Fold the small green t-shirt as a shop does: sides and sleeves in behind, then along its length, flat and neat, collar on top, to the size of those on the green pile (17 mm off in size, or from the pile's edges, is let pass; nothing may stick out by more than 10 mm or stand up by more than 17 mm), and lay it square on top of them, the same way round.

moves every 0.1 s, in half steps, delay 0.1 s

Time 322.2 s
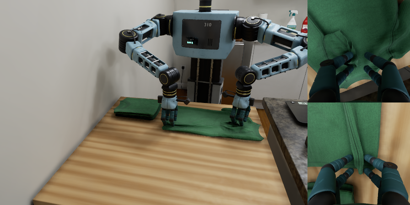C526 R516640487503600507470508405025t518480631i519520631m481520631r481480631e468559538 L596639485505600507562492578024t518520631i519480631m481480631r481520631e664561496

R505498523510500498500 L519498529507500494500
R505498523510500498500 L519500529507500494500
R506500525508500498500 L519500529507500494500
R506500525508500498500 L519500531507500494500
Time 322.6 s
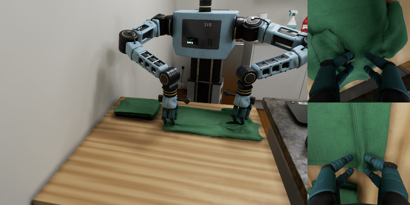C526 R517640490504599513470514406025t518480631i519520631m481520631r481480631e468559538 L599639490508599511562486578024t518520631i519480631m481480631r481520631e666560498

R506496525508500498500 L519496529507500496500
R503490524 L515490523505500497500
R502482520 L510480518
R502474516 L507472515
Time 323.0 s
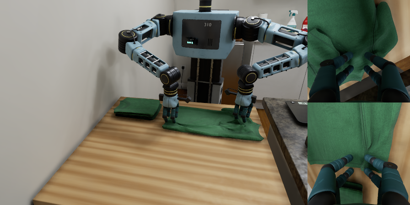C526 R518639494504599516470517406025t518480631i519520631m481520631r481480631e468559539 L602639493510599514561483577024t518520631i519480631m481480631r481520631e667560499

R503464512 L505464511
R502456510 L504456509
R502446508 L501446506
R499436506 L501436504
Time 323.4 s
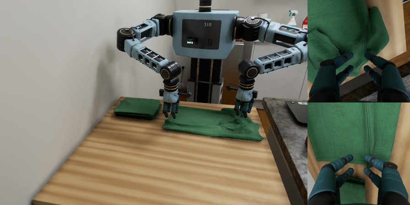C526 R518633495504599516470517406025t518480631i519520631m481520631r481480631e466557540 L603633495510598514561483577024t518520631i519480631m481480631r481520631e669558501

R499440504 L501442504
R499460504 L499460504
hold
hold
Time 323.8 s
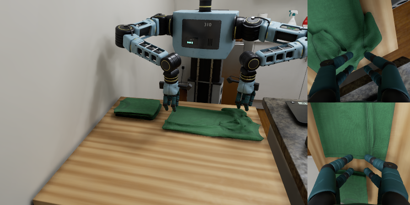C526 R519625496504599516470517406025t518480631i519520631m481520631r481480631e464553540 L603625495510598514561483577024t518520631i519480631m481480631r481520631e671555502

hold
hold
L495500487500492500500
L492504473500484498500
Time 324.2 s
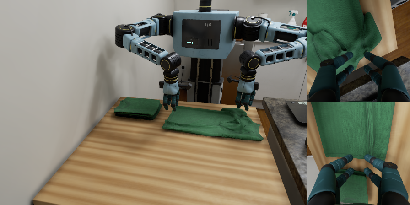C526 R518625496504599517470517406025t518480631i519520631m481520631r481480631e464553540 L603625495510598515561482577024t518520631i519480631m481480631r481520631e670555502

L487508460498476498500
L484512456498474498500
L483516459498472498500e483506479
L483520461498472498500e479508478
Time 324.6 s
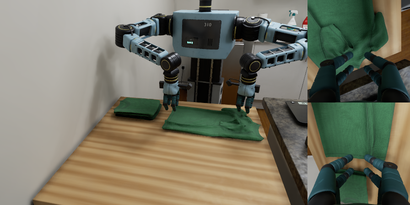C526 R518625496504598517470517406025t518480631i519520631m481520631r481480631e464553540 L600626488509598516550482585024t518520631i519480631m481480631r481520631e668556499

L482528463498472498500e476510477
L480534464498474500500
L480542467498474500500
L482544473498474500500
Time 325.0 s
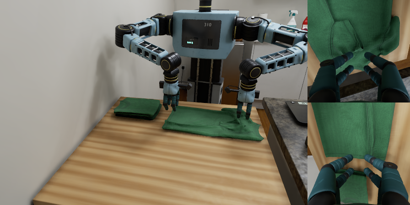C526 R519625496504599517470517406025t518480631i519520631m481520631r481480631e464553540 L597632481507598516536482592024t518520631i519480631m481480631r481520631e664558496

L488542482498472498500
L492536494498472498500
L497530503498472498500
L498522509498474498500
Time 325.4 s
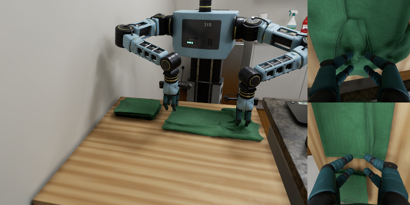C526 R518625496504599517470517406025t518480631i519520631m481520631r481480631e464553540 L596638479505598517521483596024t518520631i519480631m481480631r481520631e662561494

L496514517500482500500
L495508524500490500500
L492502528
L492500530
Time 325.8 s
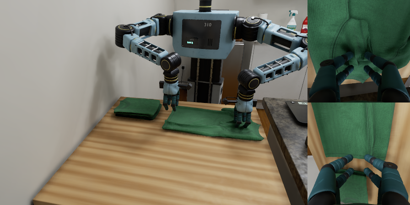C526 R518625496504598517470517406025t518480631i519520631m481520631r481480631e464553540 L595640482504598517514483598024t518520631i519480631m481480631r481520631e662561495

L493500532
L493500532
L493500532
L491500533
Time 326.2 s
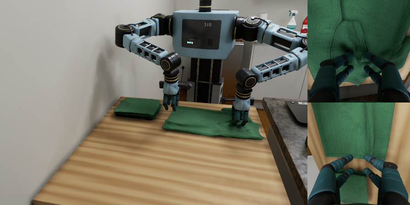C526 R518625496504598517470517406025t518480631i519520631m481520631r481480631e464553540 L594640487504599517514483598024t518520631i519480631m481480631r481520631e662562495

L491500533
L491500533
L493500532
L493500534
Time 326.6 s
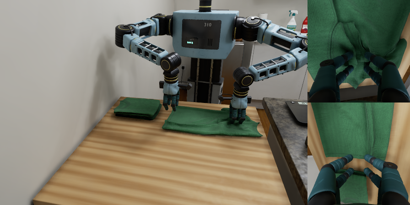C526 R518625496504598517470517406025t518480631i519520631m481520631r481480631e464553540 L593640491504599517514483598024t518520631i519480631m481480631r481520631e662563495

L493500534
L491498535
L492494528
L495486524
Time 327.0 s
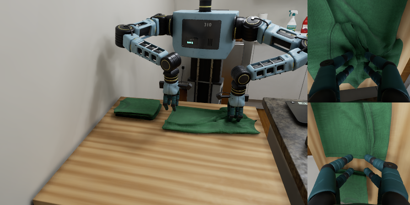C526 R519625496504598517470517406025t518480631i519520631m481520631r481480631e464553540 L592640496504598517514483598024t518520631i519480631m481480631r481520631e662563495

L496476519
L496466519
L497450521
L497434523
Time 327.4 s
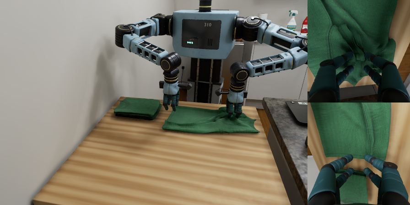C526 R518625496504598517470517406025t518480631i519520631m481520631r481480631e464553540 L591636499504599517514483598024t518520631i519480631m481480631r481520631e663562495

L495412524
L495402524
L496422517
L499454513
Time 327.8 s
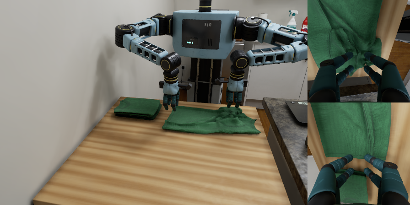C526 R518625496504598517470517406025t518480631i519520631m481520631r481480631e464553540 L590622503503599516514483598024t518520631i519480631m481480631r481520631e664558496

hold
hold
L498498502
hold
L495502497498498500500t500497499i500504499m500504499r500497499
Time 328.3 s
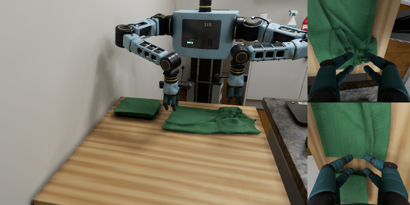C526 R519625496504598517470517406025t518480631i519520631m481520631r481480631e464553540 L590620503504598517514483598024t518520631i519480631m481480631r481520631e664558496

L493506489498496500500t500494498i500509497m500509497r500492497
L490512482496492499500t500498499i500503499m500503499r500497499
L487518476494488499500t500501501i500499501m500498501r500501501
L484522473492486500500
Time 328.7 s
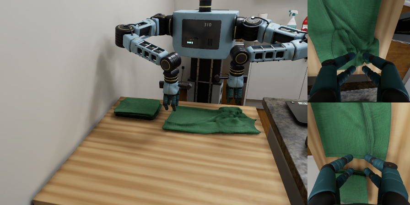C526 R518625496504599517470517406025t518480631i519520631m481520631r481480631e464553540 L589621500504599515510484598017t518517630i519484630m481484630r481516630e663559495

L484528473492484502500e485504489
L486532474490484502500
L489536480490484500500i500499500
L493538485490482500500
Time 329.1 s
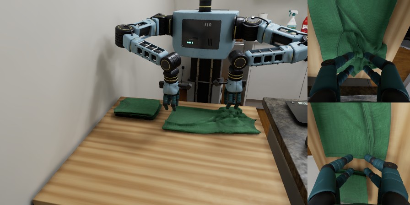C526 R518625496504599517470517406025t518480631i519520631m481520631r481480631e464553540 L587626496502599511501489599021t518519631i519482631m481481631r481519631e661560493

L493542489490482500500
L494546493488482501500
L495548497488482501500
L498546500490482502500
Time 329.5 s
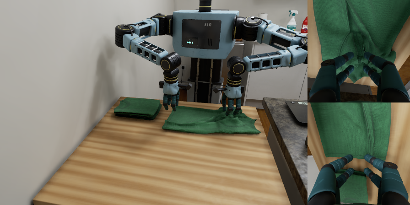C526 R518625496504599517470517406025t518480631i519520631m481520631r481480631e464553540 L586633494501600507493494600021t518519631i519481631m481481631r481519631e660562493

L500544502492484502500
L500538502492486502500
L498534502492488502500
L499524504
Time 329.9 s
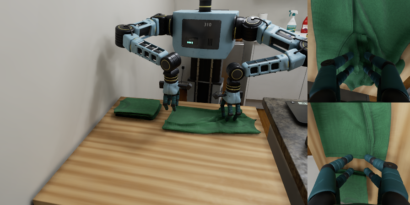C526 R518625496504599517470517406025t518480631i519520631m481520631r481480631e464553540 L586640493500600502484498599021t518519631i519481631m481481631r481519631e659564493

L499514504496494501500
L500506502
hold
hold
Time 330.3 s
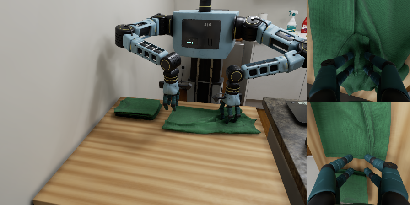C526 R518625496504599517470517406025t518480631i519520631m481520631r481480631e464553540 L586642494500600500480500598021t518519631i519481631m481481631r481519631e659566494

hold
Lt500501500
L499500504t500503499i500498500m500498499r500503500
hold
L499500506t500505500i500496500m500495499r500505500
L498500509t500505500m500495500r500505500
Lt500507500i500495500m500493500r500507500
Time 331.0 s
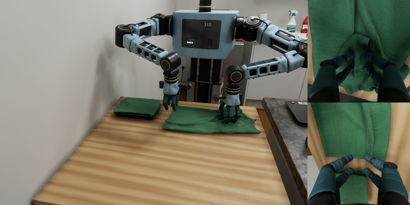C526 R518625496504598517470517406025t518480631i519520631m481520631r481480631e464553540 L586642494500600500480500598028t518523631i519479631m481477630r481522631e659566494

L498498509r500506500
L498498509t500506500i500495500m500494500r500508499
L498500509t500502500m500497500
L498500509t500501501i500496500m500498501r500508500
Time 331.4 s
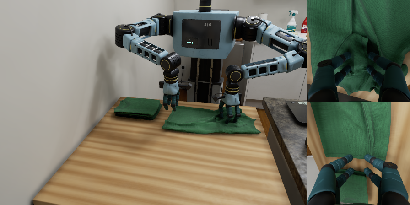C526 R518625496504598517470517406025t518480631i519520631m481520631r481480631e464553540 L585642495500600500480500598039t518529630i519474631m481472630r481529630e659566494

L498500509i500497500
hold
Lr500502501
Lr500501501
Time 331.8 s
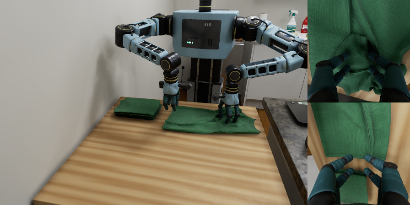C526 R518625496504598517470517406025t518480631i519520631m481520631r481480631e464553540 L585642496500600500480500598041t518529631i519472631m481471631r481533631e659566493

Lr500499501
L501492504
L501482504r500498500
L500468502r500498500
L500456502r500498500
L501446504r500498500
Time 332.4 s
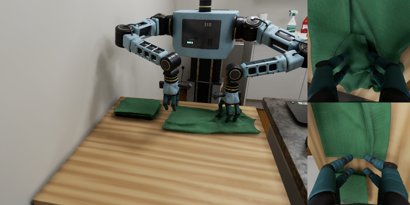C526 R518625496504598517470517406025t518480631i519520631m481520631r481480631e464553540 L585639496500600500480500598042t518529631i519471631m481471631r481531631e660565494

L501440506
L504438509
L507440513
L507446513
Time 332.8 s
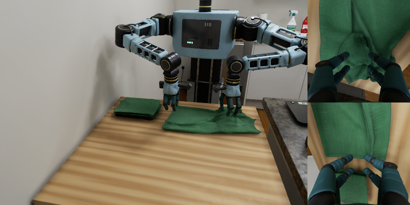C526 R518625496504598517470517406025t518480631i519520631m481520631r481480631e464553540 L586630497499600500480500598042t518529631i519471631m481471631r481530631e662561494

L507458511
L504472507
L501488504502500498500
hold
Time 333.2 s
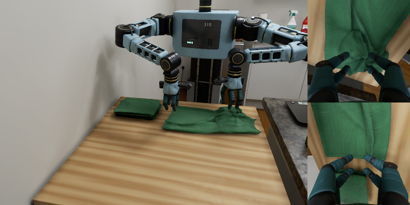C526 R518625496504598517470517406025t518480631i519520631m481520631r481480631e464553540 L587624498500600500480500598042t518529631i519471631m481471631r481530631e663559495

L498498502
hold
hold
B497501500
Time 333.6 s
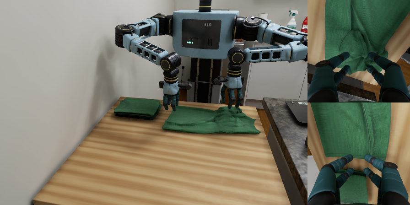C526 R518625496504598517470517406025t518480631i519520631m481520631r481480631e464553540 L587623498500600501480500598042t518529631i519471631m481471631r481530631e662560495

B488506500
B475512500
B462518499
R510494508498500500500 B452523499
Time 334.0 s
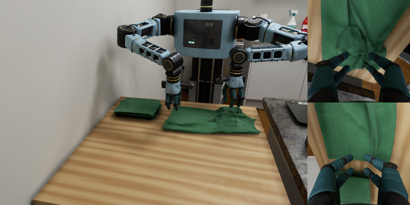C526 R525625502505598517470518406025t518480631i519520631m481520631r481480631e471552547 L593624504501600501481499598042t518529631i519471631m481471631r481530631e670559501

B445526499
R502498502 B443527500
B444527500
B449525500
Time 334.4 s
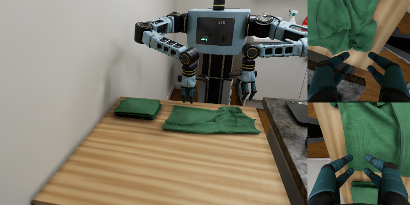C526 R545625519505599516470517406025t518480631i519520631m481520631r481480631e491553563 L614623521500600500481500598042t518529631i519471631m481471631r481530631e689560517

B458520499
B469514499
B482508500
hold
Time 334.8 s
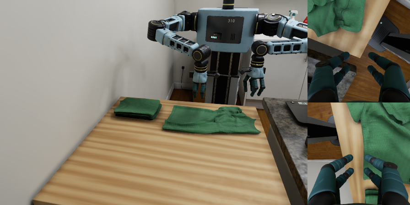C526 R557625529505599516470517406025t518480631i519520631m481520631r481480631e501553572 L625623531500600500481500598042t518529631i519471631m481471631r481530631e699560526

hold
hold
hold
hold
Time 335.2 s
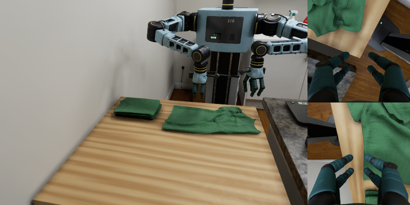C526 R556625528505598517470517406025t518480631i519520631m481520631r481480631e502553574 L624624530501600501481499598042t518529631i519471631m481471631r481530631e700560527

hold
hold
L498500500
hold
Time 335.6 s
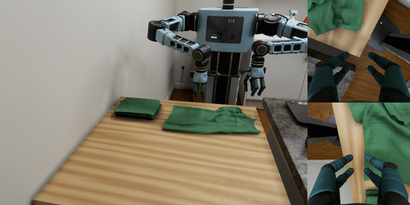C526 R557625529505599516470517406025t518480631i519520631m481520631r481480631e502553574 L625623531500600500481500598042t518529631i519471631m481471631r481530631e701560527

hold
hold
R489498505498500500500 L490498502t500499500m500501500r500499500
R477500507496498501500 L477500499500502500500t500495499i500506499m500507499r500493499
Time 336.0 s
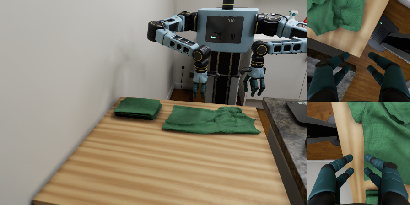C526 R556625529505599516470517406025t518480631i519520631m481520631r481480631e502553574 L625623531500600500481500598042t518529631i519471631m481471631r481530631e700560527

R465502508 L464502496500504500500t500497500i500503500m500503500r500496500
R457504510494498501500 L458504495t500494499i500509499m500509498r500491498
R453506511494498501500 L456506496498504500500t500499500i500500501m500501500r500499500
R452510513492498502500 L454508496498504500500i500500501m500501500r500499500
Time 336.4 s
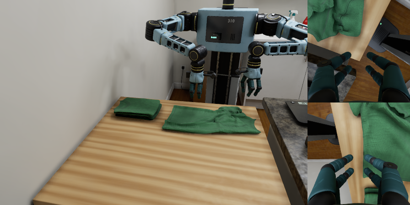C526 R551625530504599514471515406025t518480631i519520631m481520631r481480631e499552576 L620624530501600501482499598032t518524631i519477631m481476631r481524631e696562524

R452512513492496502500 L454510496498506500500m500498501
R452516513492496502500 L454514496500506500500t500499500i500502500m500501500r500499500
R451518511493496504500 L456516496500506500500t500496499i500507498m500506499r500494499
R453520511492496502500 L458518497500506502500t501500500i500501500m500501500r500500501
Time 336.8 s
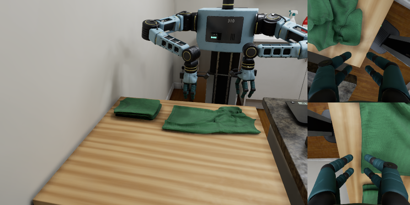C526 R543628531503600509473510404025t518480631i519520631m481520631r481480631e494552583 L612626529501600500486500599030t518524631i519477631m481477631r481523631e687566519

R455522510493496504500 L463522498498506502500t500496500i500507499m500506499r500494499
R459524511492496502500 L467524499498506502500t500501500i500500501m500500501r500500501
R463528510492498502500 L471530498498506500500t500497500i500505499m500505499r500494499
R467532509492498502500 L475534499500506500500t500500501i500499500m500499500r500500501
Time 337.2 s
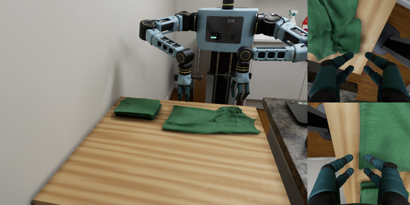C526 R536632532502600505474505404025t518480631i519520631m481520631r481480631e490553587 L606630528500600500489500599025t519522631i519481631m481481631r481520631e681568517

R473536508492498502500 L477538499500506500500t500499500i500498500r500501500
R477538507493498504500 L482538500i500499500m500499500r500501500
R483536506494498501500 L486536501498504500500t500499500i500499501m500499501r500501500
R485530505494498501500 L490532500
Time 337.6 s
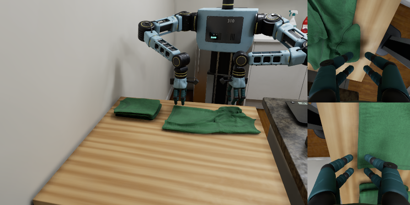C526 R532637533501600502475502403025t518480631i519520631m481520631r481480631e489555590 L603636528501600500491500600025t519521631i519480631m481480630r481520631e678571517

R491520504496498501500 L494522501
L496512501500502502500
L500504502
hold
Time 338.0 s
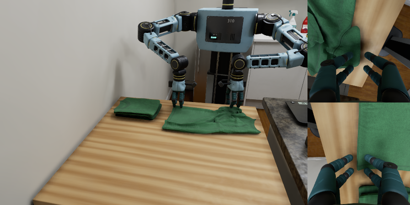C526 R530641534500600500476500403025t518480631i519520631m481520631r481480631e488557591 L601639528500600500493500600024t519520631i519480632m481480631r481520631e676573517

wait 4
L502500500
R502498500
hold
hold
hold
